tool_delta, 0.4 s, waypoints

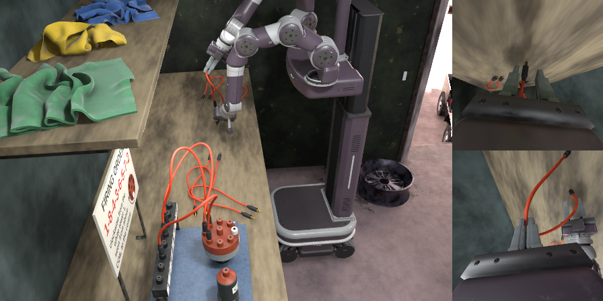R -126 726 1624, -58 82 -2, 82 58 -4, 6. L -89 961 1578, -31 71 63, -95 -29 -15, 34. Base. Camera 1831, -3 58 81, 100 6 0

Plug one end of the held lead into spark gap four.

R500500500500500500494 L491495531500499503500 B500500500
